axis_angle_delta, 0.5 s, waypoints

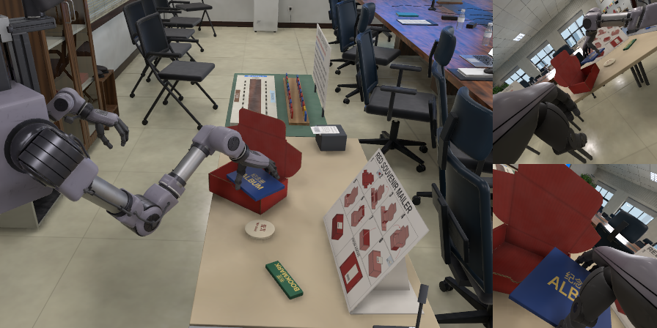R 651 -250 918, 11 4 -99, 97 -21 10, 96, tips 15 -16 121, 27 111 122, 5 111 122, -16 110 120, -40 102 103. L 462 242 950, 17 -19 -97, -69 68 -26, 32, tips 15 -23 125, 23 -70 125, 5 -70 125, -13 -71 122, -33 -71 109. Base. Camera -313 -1092 1664, 65 59 -47, 68 -74 1

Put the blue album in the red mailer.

right position: 6.9 9.4 -0.1; rotation: -0.23 -0.38 0.90 15.9; thumb: 0.0 0.9 0.2; index: 0.0 -1.1 0.4; middle: 0.0 -0.1 0.0; ring: 0.0 -0.6 0.2; little: 0.0 0.0 0.0
left position: 0.0 0.0 0.0; rotation: -0.96 0.12 -0.25 0.1; gripper: 3.2; thumb: 0.0 0.0 0.0; index: 0.0 0.0 0.1; middle: 0.0 0.0 0.0; ring: 0.0 0.0 0.0; little: 0.0 0.0 0.0
base: 0.0 0.0 0.0
